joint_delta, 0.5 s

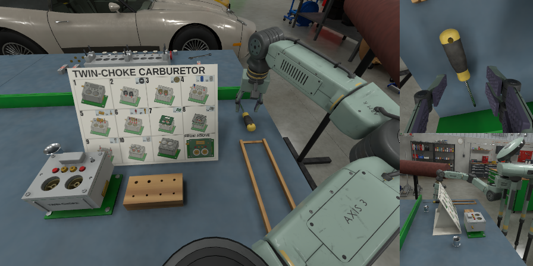R joints 52 105 -81 90 99 -89 39, 807 -42 938, 20 2 -98, -2 100 1, 58. Torso joints 602. Base. Head 13 45. Camera 235 18 1334, 69 15 -70, 22 -98 0

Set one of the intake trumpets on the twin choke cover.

R281519446178619342772500 B500500500
